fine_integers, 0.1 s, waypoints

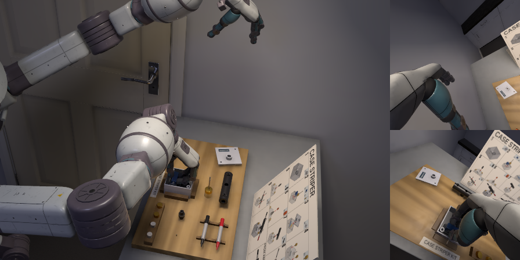R 742 -10 77, -24 12 -96, 90 -34 -26, 12, tips 22 41 153, 33 73 154, 9 73 154. L 938 195 478, -16 34 -93, -99 -4 15, 119, tips 21 14 152, 30 -130 154, 6 -130 154. Base. Camera 548 -1090 1157, 17 76 -63, 98 -17 6
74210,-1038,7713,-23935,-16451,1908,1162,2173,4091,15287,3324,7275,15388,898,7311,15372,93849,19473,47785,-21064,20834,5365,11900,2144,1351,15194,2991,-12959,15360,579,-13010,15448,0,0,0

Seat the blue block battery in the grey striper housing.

74407,-1072,7913,-23811,-16364,1976,1035,2173,3991,15287,3224,7275,15388,998,7311,15372,93918,19522,47660,-21102,20936,5240,11900,2137,1350,15194,2993,-12958,15360,576,-13009,15448,-9,5,0
